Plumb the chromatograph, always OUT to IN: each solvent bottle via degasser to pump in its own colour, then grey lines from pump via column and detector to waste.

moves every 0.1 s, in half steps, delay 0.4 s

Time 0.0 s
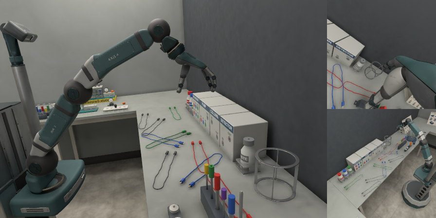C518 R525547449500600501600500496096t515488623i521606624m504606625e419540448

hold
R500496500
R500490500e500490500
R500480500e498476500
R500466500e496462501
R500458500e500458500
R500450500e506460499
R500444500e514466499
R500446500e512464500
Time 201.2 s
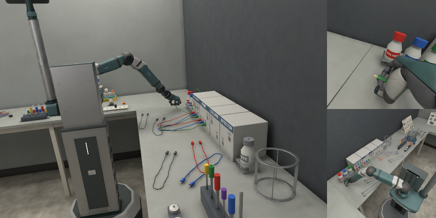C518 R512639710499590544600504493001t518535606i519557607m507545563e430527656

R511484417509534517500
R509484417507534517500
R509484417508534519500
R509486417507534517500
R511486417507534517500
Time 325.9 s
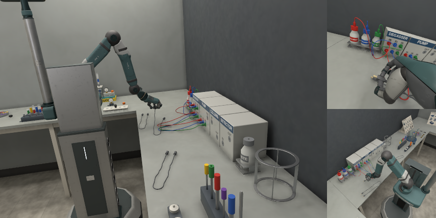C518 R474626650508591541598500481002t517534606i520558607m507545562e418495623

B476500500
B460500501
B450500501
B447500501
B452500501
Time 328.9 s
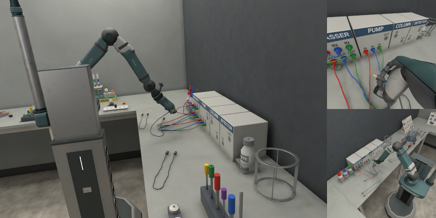C518 R503618599513582556568534435002t519534606i520558607m507545562e424494581

R552512450510534512500t503519488i503484491
R553516447510536512500t503521486i504482489
R553516447510536512500t503523484i504480487
R553516447510534512500t503522485
R554516451508534513500
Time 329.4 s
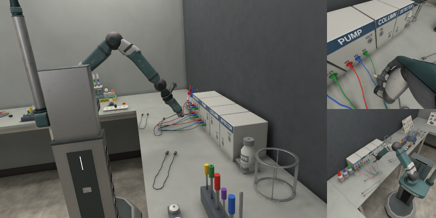C518 R517619587520578559541549423002t519535606i519557607m507545562e431501576

R556514461508528511500i504480487
R558510475505520507500
R553504490503510504500
R544502498
R527500501500502500500
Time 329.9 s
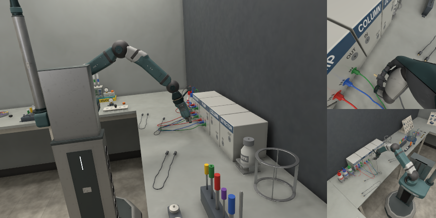C518 R532623574529575559510559420001t519535605i519558607m507545562e440514571

Rt502520486i504481488
R500498500500500498500t502518488i504483490
Rt501514491i503486493m500500499
Rt501510494i502490496
R502500502t500509494i502491496
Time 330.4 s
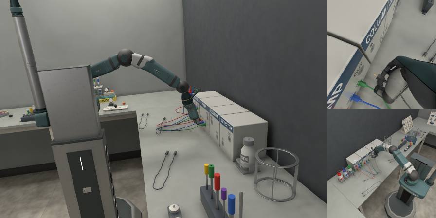C518 R541624573531575558505560420001t519535605i519558607m507545562e444523570

R513500502498494500500m500500501
R525500503496486499500
R533500504496484499500
R532500506496484499500
R525500505498488498500
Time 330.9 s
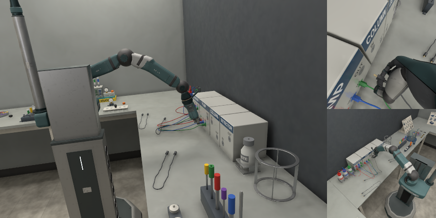C518 R542624573530575559507560420002t519535605i519558608m507545561e444523570

R521500502i501490495
R516500501
R513500502
Rt501509495
R502500502
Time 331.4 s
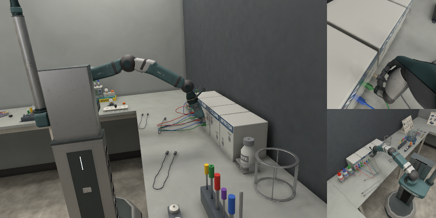C518 R549624574524577559516557419002t519535605i519558608m507545562e447532571

Rt501512493i502488493
Rt501511494i502489494
Rt502514492i503486492
R504498501t502517490i504484490
R509498502t502519488i504482488
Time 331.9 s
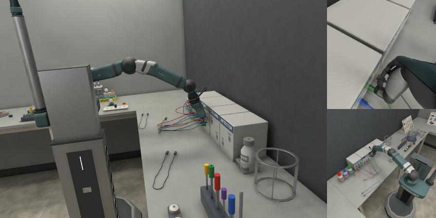C518 R550624575524577559516557419002t518535605i518558608m507545562e448534571

R511498502t503521487i505480487
R511498502t504521486i505479486
R511498502
hold
hold
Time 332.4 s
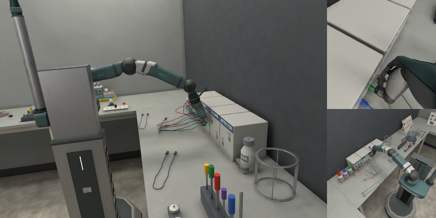C518 R551624575524577559516557419001t518535605i518558607m507545562e448536571

R504498501t503519489i504482489
R502498500500498500500t501508496i501492496
R502500500t500499500i500500501
R500500500t500497500i500502500
R490502500500502500500t500495500i500504500
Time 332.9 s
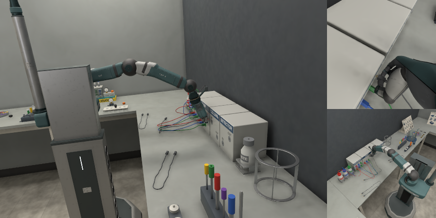C518 R552624575524577559516557419001t518536605i518558607m507545562e448536571

R479502498i500503499
R475500495502504500500
R476502492502506502500m500499505
R485502495i499501500m500499506
Rt500500501m500500506
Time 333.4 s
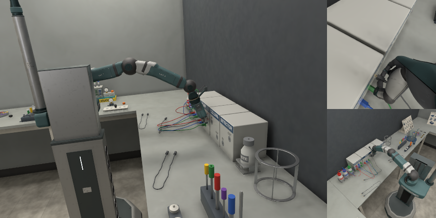C518 R550625575525577559516557419008t517531605i518562608m507545562e448533571

R500498500500500500500i500501500m499500506
Rt500504501i500495501m499499506
R500500500t500505500i500495500
Ri501495500
Ri501494500
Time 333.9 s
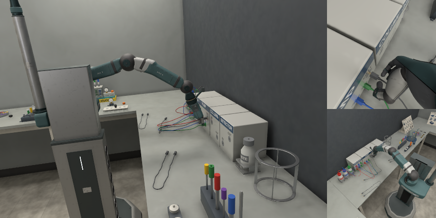C518 R547625574526577559513558419009t518530606i518564607m506544570e447529570

Rt500501500
Rt500502500i500495500
Rt500502500i500495499
Rt500503500
Rt500501500i500499499
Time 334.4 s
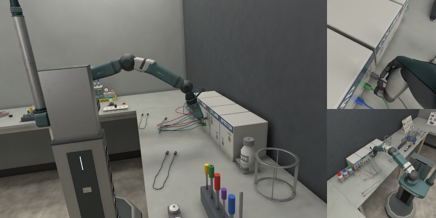C518 R547625574526577559513558419000t518535606i519556608m506543574e447529570

Rt501505497i502494496m500501499
Rt501510494i502488493m500500497
Rt502514491i503485490
Ri502486491m501500497
Rt502514491i502486490m501500497
Rt502515491i503486490m500500497
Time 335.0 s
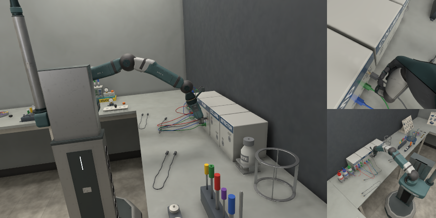C518 R547625574526577559513558419000t518537606i520553608m506544573e447529570

Ri503485490m500500497
Rt502516490m500500497
Rt502517490i503484489m500500497
R504496497
R505492495500502500500m500501498
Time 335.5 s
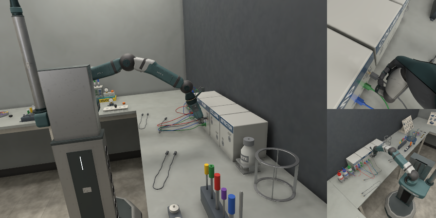C518 R546625574526577559513558419000t518538606i519552608m507543568e447529570

R509492496
R514496501
R517498503
R519498505
R521496504
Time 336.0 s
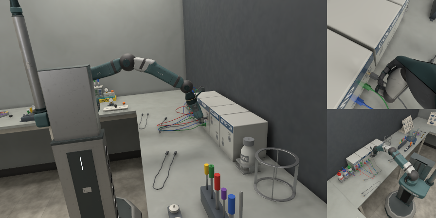C518 R547624573526577559513558419000t517538607i519551608m507544564e447529570

R519496505500498500500
hold
hold
hold
R506496501500500498500
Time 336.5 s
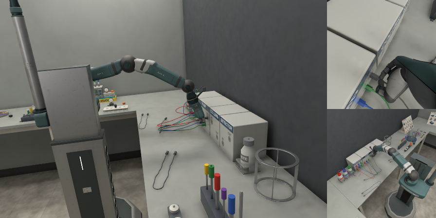C518 R548624573526577559512558419000t515538606i519552608m507544564e448533570

R498498498
R496498499t505517489i504483487m500501499
hold
hold
hold
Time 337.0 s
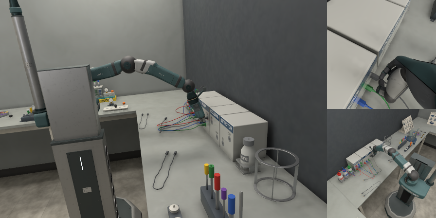C518 R549624573526576559513558419000t515538606i519552609m507544564e447531570

Rt504511493i502490492m500500502
Rt503500498i500503497m500499507
Rt502492500i498513499m500500508
Rt502489502i498514500
Ri498511501m500500502
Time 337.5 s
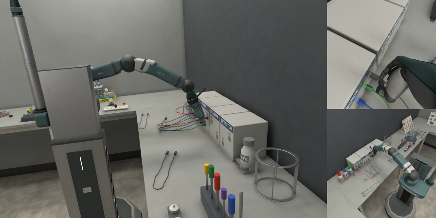C518 R548624573526577559513558419000t515538606i519552609m507545563e447531570

Rt500496500i499504500m499500502
Rt500500499m500499503
R498498498i500499500m500499503
R492490491500502500500
R483478483500504500500
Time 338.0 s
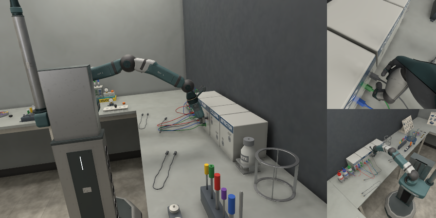C518 R548624573526577559513558419013t518528607i517566608m506545571e447531570

R474468479
R466466480500504500500
R452464485
R443462488500502500500
R449468491
